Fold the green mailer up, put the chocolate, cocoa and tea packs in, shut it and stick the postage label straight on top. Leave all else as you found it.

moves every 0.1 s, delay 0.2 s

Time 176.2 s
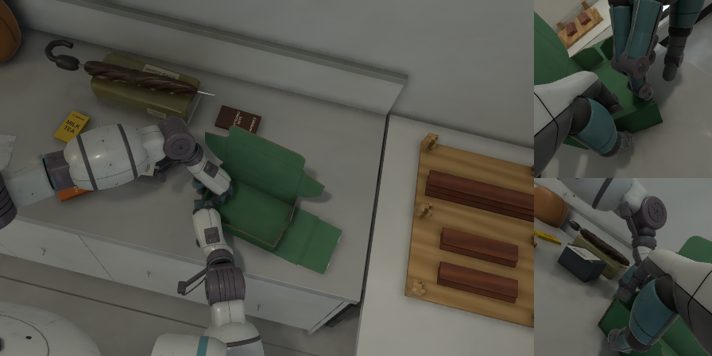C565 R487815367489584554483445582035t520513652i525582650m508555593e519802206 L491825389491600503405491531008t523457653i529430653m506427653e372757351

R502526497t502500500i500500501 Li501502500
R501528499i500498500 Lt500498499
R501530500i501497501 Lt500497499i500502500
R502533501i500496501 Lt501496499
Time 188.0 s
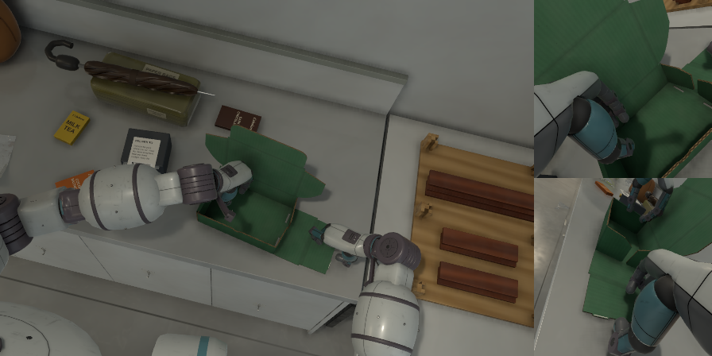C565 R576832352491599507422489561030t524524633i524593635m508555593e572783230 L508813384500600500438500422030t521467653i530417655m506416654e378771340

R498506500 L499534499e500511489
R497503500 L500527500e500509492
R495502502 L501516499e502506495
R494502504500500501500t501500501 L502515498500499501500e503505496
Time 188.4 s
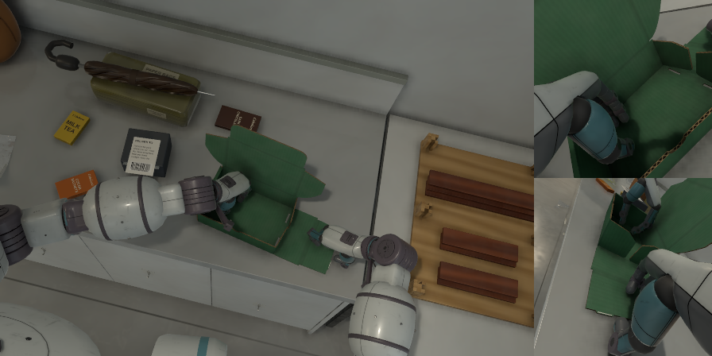C565 R575835352492599507422490562029t524524633i524593635m508555593e571783230 L508827384500600500438500422030t521468653i529418654m506417654e378775336

R494502506
R494503505
R494502505
Lt503499501i502497501
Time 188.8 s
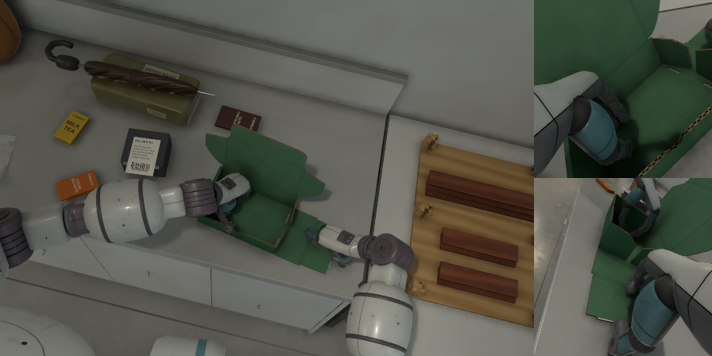C565 R573834352492599506422490562031t524522634i524593635m508555593e570784230 L508827384500600500439500421030t519468653i529418654m506417654e379775336

R496501504t502503499 Lt504499501
R496500504 Lt505499501i502496501
Rt503504498
R496500504t503505497 Lt506499501
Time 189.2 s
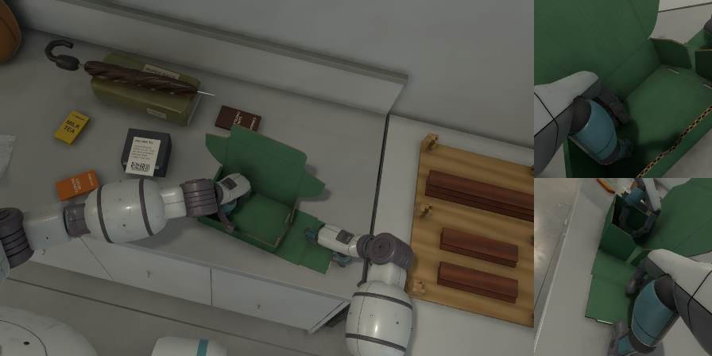C565 R572834352492599506422490561032t523521635i524593635m508555593e570784230 L508827384500600500439500421030t519468653i530418654m506417654e379775336

R496499504 Lt507499501i501496501
R496498504t503506496
R495496504 Lt508499501i500496501
R494495504t503507496
R493495505t503507496e496503502 Lt509499501i500495501
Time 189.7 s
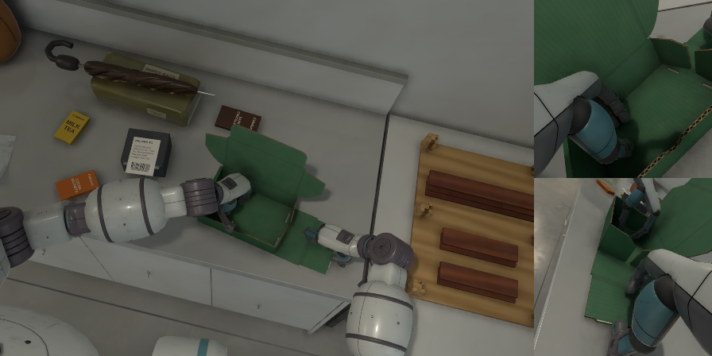C565 R573833352491599507422489561032t524521635i524593635m508555593e571784230 L508827384500600500438500421030t519467653i531418654m506417654e379775337

R492496505t503507495 Lm499499501
R491496506 Lt510499501
R491496506t503507495 Li500495501
R490495506t503508496 Lt511499500
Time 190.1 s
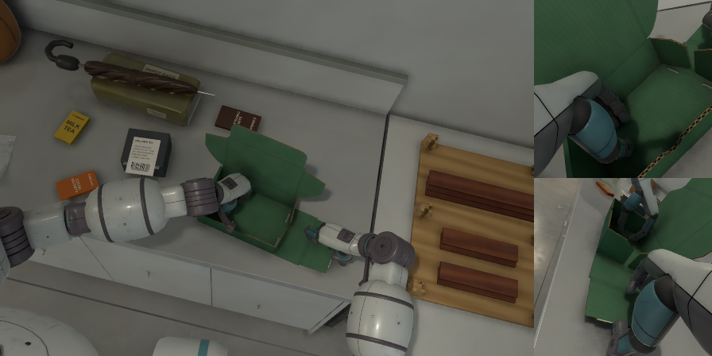C565 R572831353492599507421489561031t524522634i524593635m508555593e570784231 L508827384499600500438499421030t519467653i530418654m506417655e380774337

R489494506t503507496 L500516499i499495501m500499500
R487493507 Lt512499500
R485491508
R483491509t503505499 Lt511499500
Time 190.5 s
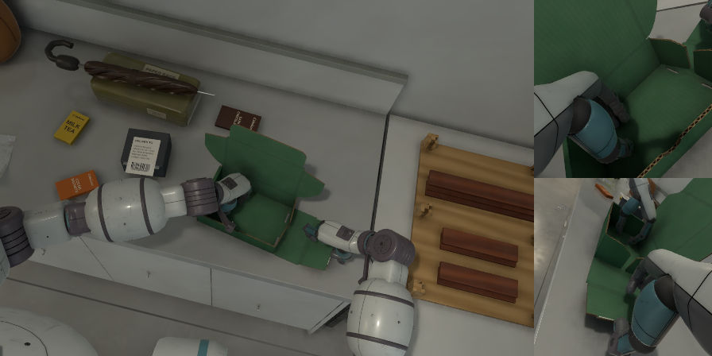C565 R571827353492599507421489561029t524524631i524593635m508555593e571783231 L508827384499600500438500422030t520467653i530417654m505417655e379774336

R481492510 Lt511499501i500495502
R479494511t502501501 Lm501500500
R484494510501501501500t500500502
R508492499504500504500t499499502 L498516501
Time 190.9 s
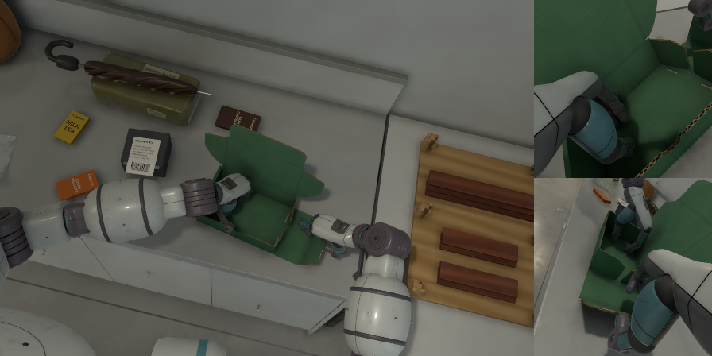C565 R564822356491599506421489561025t527529630i524593635m508555593e571784233 L508827384500600500438500422030t522467653i530417655m505416655e379775336

R530496488506500508500t498498503 L497516501
R533509486507500510500t498497502 L497516501t507500500
R525522490507500509500e487509494 Lt505500500
R519528493506500507500t499498501e486511499 Lt504501500
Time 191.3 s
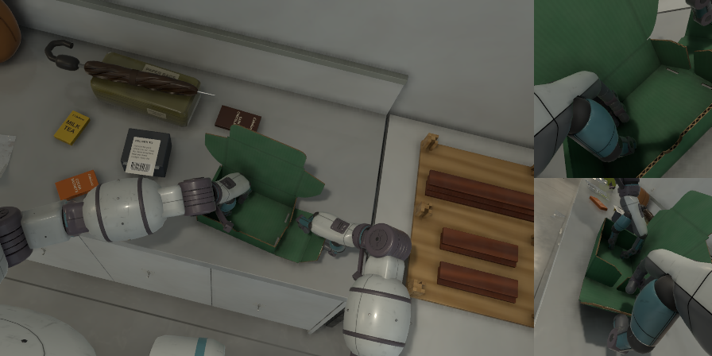C565 R569819354484598513423480560026t526527633i524593635m508555593e570784229 L508827384501600500438500422029t525466654i530417655m506416655e378775336

R516527495505500506500t499498500 Lt503501500
R511517498503500504500 Lt502501500i499495500
R505507500 Lt501501500
Lt500501500
